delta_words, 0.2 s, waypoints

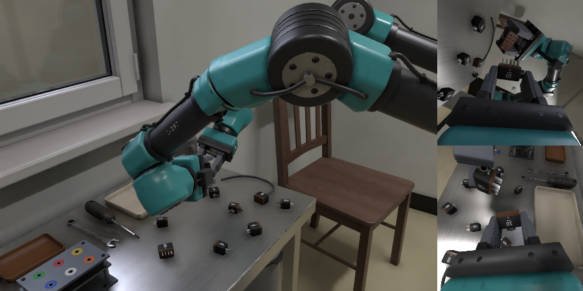R -50 453 876, -45 53 -71, -89 -22 40, 37. L -45 415 788, 41 24 88, -7 -95 30, 45. Camera 1313, -1 41 91, 100 3 0

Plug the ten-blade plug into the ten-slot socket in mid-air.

R right 4 up 13 away 12 tipnear 5 ccw 7 tipleft 11 close 10 L left 2 up 21 away 10 tipaway 3 ccw 1 tipright 27 close 10
